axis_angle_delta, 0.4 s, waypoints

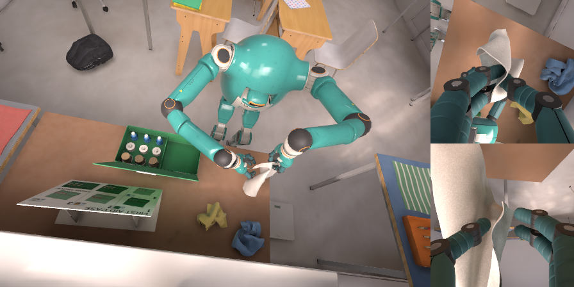R 501 12 181, -17 74 -64, -97 -22 1, 28, tips 0 -23 145, 12 22 147, -12 23 146. L 522 63 300, -1 11 -99, 94 34 3, 0, tips 0 4 146, 12 -5 148, -12 -3 147. Base. Camera 840 -290 1028, -45 12 -89, -11 98 18

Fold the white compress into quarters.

right gripper: 1.4; thumb: 0.0 0.8 0.0; index: 0.0 -0.8 0.0; middle: 0.0 -0.6 0.0
left position: 0.0 0.0 0.0; thumb: 0.0 -1.9 -1.0; index: 0.0 1.8 -0.9; middle: 0.0 1.4 -0.7
base: 0.0 0.0 0.0
